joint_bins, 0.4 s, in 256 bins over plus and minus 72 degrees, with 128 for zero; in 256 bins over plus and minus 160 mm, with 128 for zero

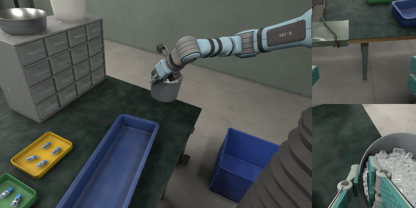R joints -3 59 102 21 -89 -101, 335 -580 892, 16 -59 -79, -94 -32 5, 10. L joints 28 28 84 67 -78 131, 532 235 944, 51 -60 -61, -77 -64 0, 120. Torso joints 364. Camera 599 45 1291, -33 -73 -60, -94 34 10

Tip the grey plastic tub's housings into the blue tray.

147 124 124 127 114 144 0 128 128 128 128 128 128 255 128
